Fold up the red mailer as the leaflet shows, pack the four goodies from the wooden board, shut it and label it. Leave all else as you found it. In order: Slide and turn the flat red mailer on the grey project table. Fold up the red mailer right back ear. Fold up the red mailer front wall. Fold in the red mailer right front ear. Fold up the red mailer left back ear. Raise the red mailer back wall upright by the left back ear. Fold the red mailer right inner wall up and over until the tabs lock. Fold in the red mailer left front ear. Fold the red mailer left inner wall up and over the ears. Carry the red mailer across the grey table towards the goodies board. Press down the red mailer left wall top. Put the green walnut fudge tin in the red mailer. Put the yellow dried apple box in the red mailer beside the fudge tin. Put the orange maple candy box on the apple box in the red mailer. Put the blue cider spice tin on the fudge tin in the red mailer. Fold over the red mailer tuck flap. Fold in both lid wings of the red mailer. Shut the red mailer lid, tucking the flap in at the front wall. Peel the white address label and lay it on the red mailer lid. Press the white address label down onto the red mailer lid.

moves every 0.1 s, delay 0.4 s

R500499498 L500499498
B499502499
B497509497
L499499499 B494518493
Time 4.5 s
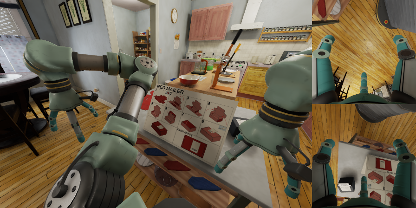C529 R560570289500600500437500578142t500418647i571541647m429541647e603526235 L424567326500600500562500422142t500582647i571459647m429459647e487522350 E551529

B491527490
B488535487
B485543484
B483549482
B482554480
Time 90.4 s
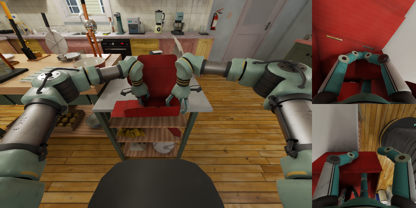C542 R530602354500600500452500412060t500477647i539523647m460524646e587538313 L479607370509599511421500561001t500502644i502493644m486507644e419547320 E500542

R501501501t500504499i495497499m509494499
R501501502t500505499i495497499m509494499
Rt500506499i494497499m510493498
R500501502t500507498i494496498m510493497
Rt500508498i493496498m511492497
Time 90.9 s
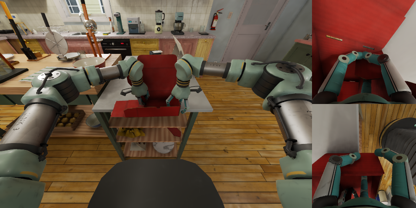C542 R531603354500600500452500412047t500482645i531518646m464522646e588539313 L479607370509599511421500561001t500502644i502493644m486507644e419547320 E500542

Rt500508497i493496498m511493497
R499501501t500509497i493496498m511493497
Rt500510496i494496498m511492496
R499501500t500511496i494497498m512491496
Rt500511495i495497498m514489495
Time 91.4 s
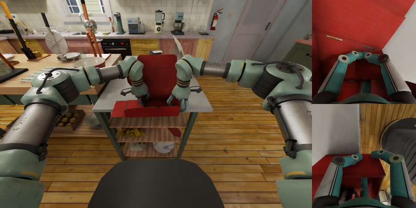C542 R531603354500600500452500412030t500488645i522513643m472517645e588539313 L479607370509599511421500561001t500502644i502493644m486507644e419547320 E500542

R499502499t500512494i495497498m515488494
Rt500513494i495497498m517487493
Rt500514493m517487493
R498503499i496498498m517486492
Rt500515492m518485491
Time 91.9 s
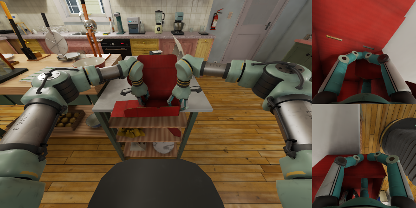C542 R531603355500600500452500412021t500491645i513508641m474517645e588539313 L479607370509599511421500561001t500502644i502493644m486507644e419547320 E500542

Ri496498498m519484490
Rt500516491i495498498m520483490
Rt500517490i495498497m521483489
Ri494498497m522482488
Rt500518489m522481488
Rt500519489i494498497m523480487
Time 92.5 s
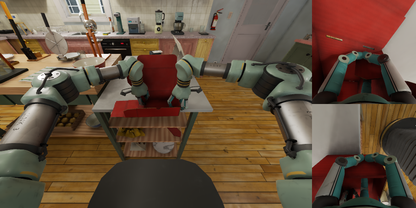C542 R532603355500600501452501413017t500492645i510505639m475517645e588539313 L479607370509599511421500561001t500502644i502493644m486507644e419547320 E500542

Rt500519488i493498496m523480486
Rt500520488i492497496m524479486
Rt500520487i492497495m522480486
R497502499t500523486i489495493m521480486
Rt500524485i487493492m517483488
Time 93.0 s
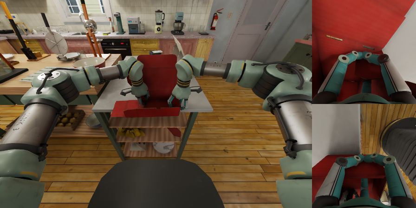C542 R532604355500600501452501413014t500493645i508504639m477516645e588539313 L479607370509599511421500561001t500502644i502493644m486507644e419547320 E500542

Rt500524484i487492491m517484488
Rt500525484i485491490m519483487
Rm519482486
R496502499t501525484i485490489
hold
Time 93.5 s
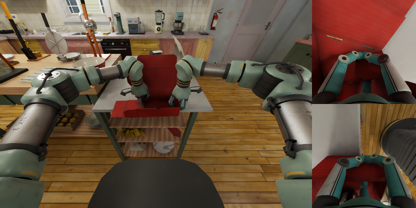C542 R532604355500600501452501413003t500497644i506504639m485509642e588539313 L479607370509599511421500561001t500502644i503493645m486507644e419547320 E500542

hold
Rt501525482i484490488m519481485
hold
Rt501525482
Rt501525482m519480485
Rt502525482
Rt502525482m518480485
R496504499t502523484i487491490m515481487
R496505499t502520487i491494494m510483491
R496506499t502517489i494496496m506485493
R496507499t502515491i497497498m504486495
Rt502514492i498498499m502487496
R496506499t502513493i499499500m502490498
Rt502512493i500499500m503493498
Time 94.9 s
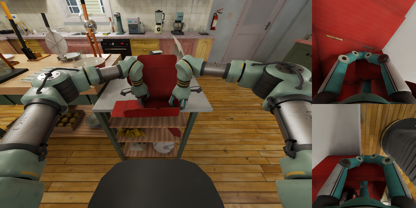C542 R532604355500600501452501413003t500497645i506505640m484508643e588539313 L479607370509599511421500561001t500502644i503493645m486507644e419547320 E500542

Rt502511494m503495498
Rt502510494i501499500m503496498
R496507499t502510495i502500501m503497499
R496508499t502509495i503500501m502498499
Rt502508495
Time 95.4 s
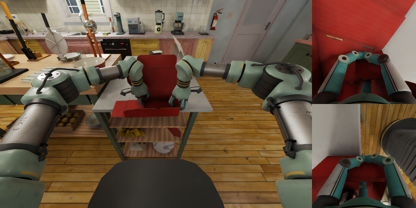C542 R532604355500600501451501413005t500497645i507506640m481506644e588539314 L479607370509599511421500561001t500502644i503493645m486507644e419547320 E500542

Rt502508496i502500502m502499500
Rt502507496
Rt502507496i502500501
Rt502507497m503499499
R495505498499499499500t502510495i498497498m507497497
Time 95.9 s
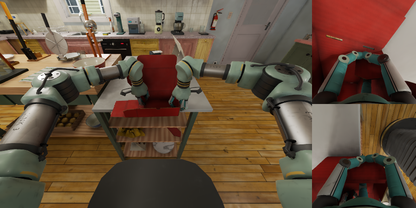C542 R532605355500600501451501413007t500498645i510507641m480506644e588540314 L479607370509599511421500561001t500502644i503493645m486507644e419547320 E500542

R495506498499499495500t502517489i487491492m518492490
R494507499500499489500t502524482i480487485m527487483
R494507498500500485500t502523482i481488485m526487483
R494508498500500483500t502522483
R495509498499500483500m528488482
R495510499499500484500
R496510499499500489500m527488483
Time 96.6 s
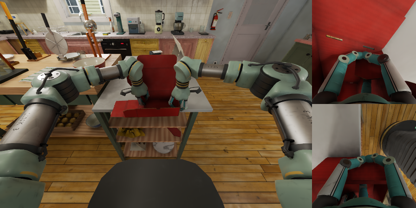C542 R532605355508600501452505412003t500500644i507506640m482506643e582537315 L479607370509599511421500561001t500502644i503493645m486507644e419547320 E500542

hold
hold
hold
R498510499498499503500
R499510499498499508500
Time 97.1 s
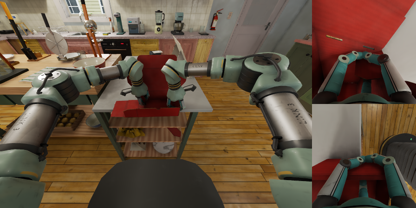C542 R532605356527596502453515413003t500499644i507505640m482506642e573534318 L479607371509599512421500561001t500502644i502493645m486507644e419547320 E500542

R500510499498499513500
R500509498498499515500
R500509498498500516500
R500508498498500514500
R499508498499500509500
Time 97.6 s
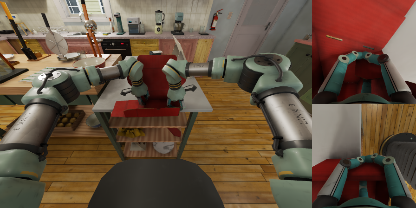C542 R532605356521598501453511413003t500500644i507506640m482507642e578536317 L479607371509599511421500561001t500502644i502493645m486507644e419547320 E500542

hold
hold
hold
R496503500t500511493i491494494m515493493
R495500501t500501500i499500500m501500500
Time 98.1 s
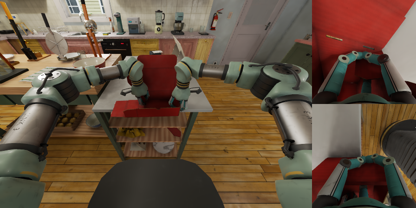C542 R532606355500600501452501412004t500501643i507506640m482507643e588540314 L479607370509599511421500561001t500502644i503493645m486507644e419547320 E500542

R495500502t500499500i501501500m499501500
R495500502t500497500i502501500m498501500
Rt500496500i502501500m498501500
Rt500487501i507503502m494504501
Rt500478502i508504504m493506502
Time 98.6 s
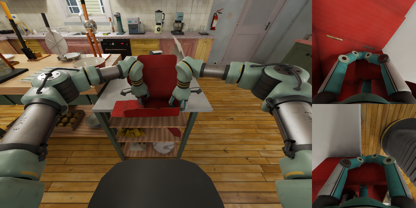C542 R532605355500600500451500413006t500499644i509508641m480508644e587540314 L479607370509599511421500561001t500502644i503493645m486507644e419547320 E500542

Rt500477502i507503505m495505502
Ri504501504m499503502
Rt500498501i502500502m503500501
Rt500504501i501500501m505498500
R500500500m505497500
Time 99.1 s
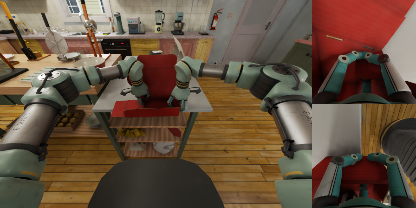C542 R531606356500600500452500412032t500478645i517511644m474514646e587540314 L479607370509599511421500561001t500502644i502493644m486507644e419547320 E500542

R501500501i501500500m504498500
hold
R500500501
hold
hold
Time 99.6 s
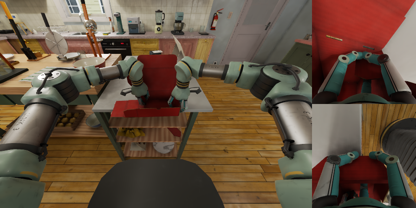C542 R532606355500600500452501412031t500477647i519512646m478512647e587540314 L479607370509599511421500561001t500502644i502493644m486507644e419547320 E500542

L499500501500500500500
hold
hold
hold
hold
hold
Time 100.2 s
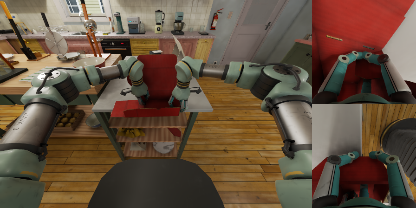C542 R532606355500600500452500412030t500477647i520511646m480512646e587540312 L479607370508599511421499562001t500501644i500492644m487508644e420546319 E500542

Lt500478483i476522474
L500499499500500500500t500479483
Li476521474
Lt500480483i477520474
Lt500481483i478520475
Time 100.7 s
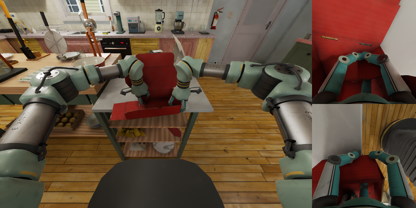C542 R532605354500600500452500412031t500477647i520511646m480512646e588540312 L480607369509599512421500562001t500501644i500491644m487508644e419546318 E500542

Lt500482484i479520476
Ri499501501 L500499499t500483485i480519477
Lt500484485
L499499499i480518478
Lt500485486i480517478m537505474
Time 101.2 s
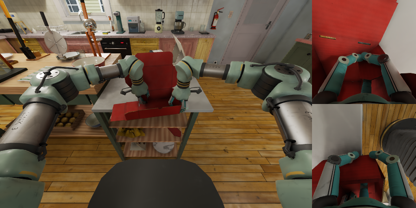C542 R532606354500600500452500412031t500477647i521511646m480512646e588540312 L480606369509599512421500562001t500500642i498491642m487509644e419546318 E500542

R499499500500500499500t500505500i494497499m504498500 Lt500488489i481512481m534507476
R499498505500500495500i494496499 Lt500509499i498501495m518499489
R499497509500500492500t500505500m504498500 Lt500533505i526484506m491483502
R500496511500500489500t500505500i496497500m504497500 Lt500551506i537478508m474468504
R500496510501499490500t500505500i496498500m504497500 L499502498t500548506i540482507m472465504
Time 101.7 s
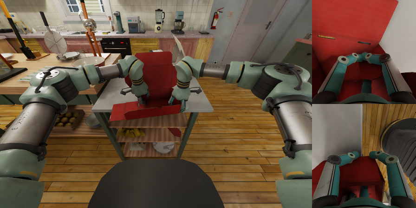C542 R532606355501600500452500412029t500478647i519511647m480511647e588540312 L480606369509599512421500562002t500501640i497490641m488510643e419546318 E500542

Rt500505500i496498500m500499500 L499512495498500500500t500532501i527489502m477476501
Rt500505500i495497500 L499518492i523493501m491491500
Rt500505500i495497500m500499499 L500514492t500501500i524494502m499499500
Rt500505500i495497500m501499499 L500506494500501500500t500500501i526497504m501501500
Rt500505500i494497499 L499500494t500488500i509503503m512508498
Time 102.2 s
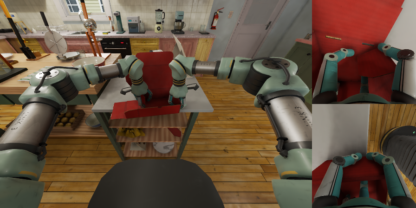C542 R532605359513599500453507412015t500487647i512507647m484510647e579536315 L480606369509599511421500562073t500555646i524476645m461478647e419546318 E500542

R499500500500501498500t500501499i497499498m504497498 L498494495t500479499i495509500m522513495
R498500499500501493500t500508495i488493492m513491493 L498488495t500475497i487512496m526515492
R498501499500500488500t500517489i478487483m523485485 L499481495t500486498i483513495m513508496
R497502498501500485500t500519488i475487481m524485484 L499476494t500506501i519490504m482490504
R498502498501500486500t500520487i473486478m526484482 L497472492t500512502m477487506
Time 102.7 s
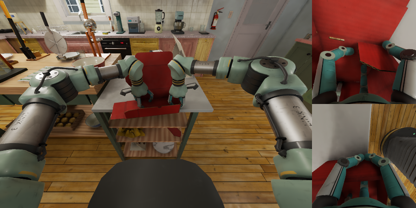C542 R532605359514599501453507412008t500493647i507504647m483511647e578536315 L479606367509599510422501562062t500550646i526481643m470482645e418546318 E500542

Rt500522485i471485475m529482479 L496468488t500508502
Rt500524482i469484472m532481475 L494466483500502499500i509496501
L489470476501505498500
L482479468501509496500
L474490461502513493500
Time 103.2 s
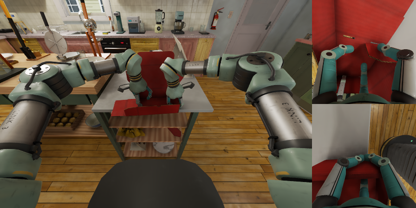C542 R532605359529596501455515412004t500494645i506502645m485509645e570533317 L479596365509599510422501562072t500547646i537478646m463479646e416540317 E500542

L470498457502516491500
L467504454502518491500
L468504454502518491500
Ri470484473 L468504454502518491500
R501502499 L471504457502517491500
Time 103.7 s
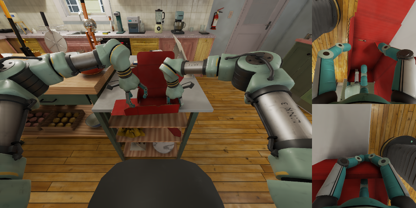C542 R532605359529596501455515412003t500495645i505503645m485509645e570533317 L470589351518598511432505573075t500547647i539478647m461477646e399538309 E500542

L476503464502514492500
L483502474501510494500
Rt500524482 L491500486
hold
Ri470484474
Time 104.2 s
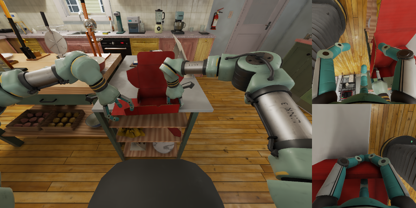C542 R532605359529596501455515412003t500495645i506503645m485509645e570533317 L457591332534594508454509589075t500547647i539477647m461477646e377545292 E500542

L501499499
hold
L500502502
L500508509500499500500
Rm533482476 L499517517500498500500
L498525521500497500500
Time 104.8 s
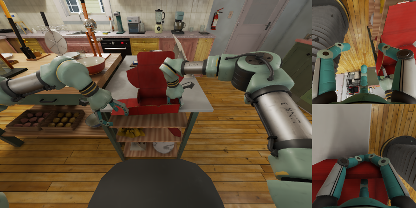C542 R532605360528596501455514412003t500495645i506503645m485509645e570533317 L455591329537593506459511591075t500547647i539477647m461477646e374547289 E500542

L497527525
L496518529
L498506534501499500500
L502499536
L509497534
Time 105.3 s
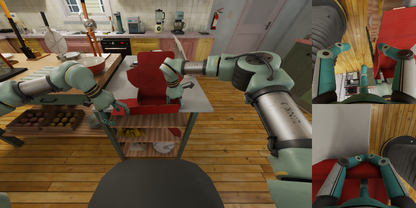C542 R532605360528596501455515412003t500495645i506503645m485510645e570533317 L454599336537593507456511589075t500547647i539477647m461477646e375551291 E500542

L518496531m499500500
Rt500525481i471484475 L527497525
L534498516m497501500
L536499506m496501500
L536500494
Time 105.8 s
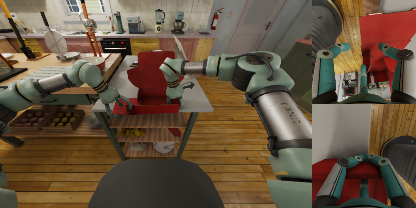C542 R532605360529596501455515412003t500495645i505503645m485509645e570533317 L456600351537593507456511589075t500547647i539477647m462476646e383551299 E500542

L533500485
L527500479
L519500480
L510500487m499498501
Lm498495501
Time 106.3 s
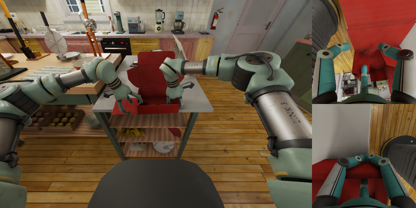C542 R532605359529596501455515412003t500495645i505503645m485510645e570533317 L470600353537593508456510589076t500547647i539477647m460479646e392551306 E500542

Ri471485475m533483476 Lm497494501
Lm496492501
Lm496490501
L500496499m497489501
L497489503m497488500
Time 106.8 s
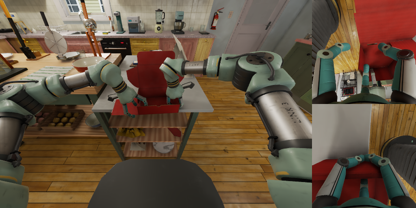C542 R532605359529596502455515412003t500495645i506503645m485509645e570533316 L475600348537592508455511589074t500547647i539477647m459485647e393552307 E500542

Ri471485476 L493480508m498488500
L488472512500500500500m499488500
L482471510498497498500m501491499
L476479500494492493500
Rt500525480 L472489489491487489500m502504500
L470495482490485487500m501507500e466514473
L470498479490484487500m501507500e466513470
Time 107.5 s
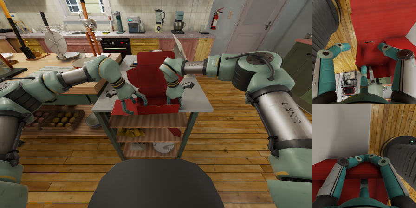C542 R532605359528596502455515412003t500495645i505503645m485510645e570533317 L472594352537593508455511589079t500547647i539477647m458472647e393547306 E500542

L471498479489484487500m501504500
L472500479489484487500
L472500481489485487500
L472504482489485487500
L472507485489485487500
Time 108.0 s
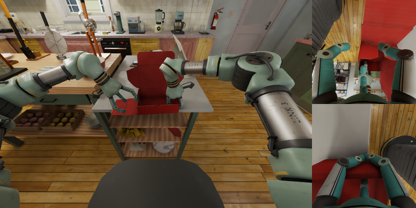C542 R532605359529596501455515412003t500495644i505503645m485510645e570533316 L460589347551586505442531575077t500547647i539477647m459476646e378551294 E500542

L472512487489484487500
Rm533483476 L472516491490484487500
L473520493490484487500
L473522495489485487500
L473523496489485487500
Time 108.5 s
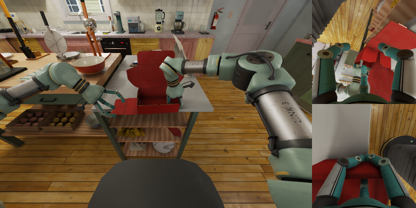C542 R532604359529596501455515412003t500495644i505503645m485510645e570533317 L448590339566575505435555553076t500547647i539477647m460477647e366558279 E500542

L472524496489484487500
Ri471485477 L474527496490484487500
L477533497491485488500
L483539498492488490500
L493546500
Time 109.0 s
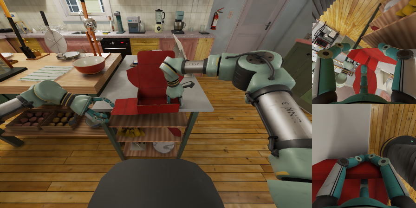C542 R532604360529596501455515412003t500495644i505503645m485510645e570533317 L435600337578561511438574526076t500547647i539477647m460477647e360564265 E500542

Rt500525480 L506543502
L522529506
L530507509502499502500
L529483508506497505500
L523466506511496509500
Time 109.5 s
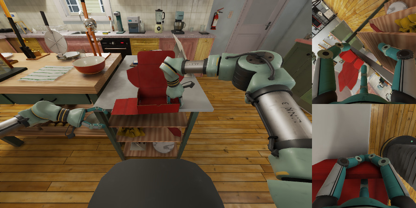C542 R532604360529596501455515412003t500495644i506503645m485510645e570533317 L428616337584551519447585506076t500547647i539477647m460477647e359570261 E500542

L519456504514494512500
L520454503516494514500
L524457504517493514500
L525461507517496513500e502482511
L522468510514503511500m501499500
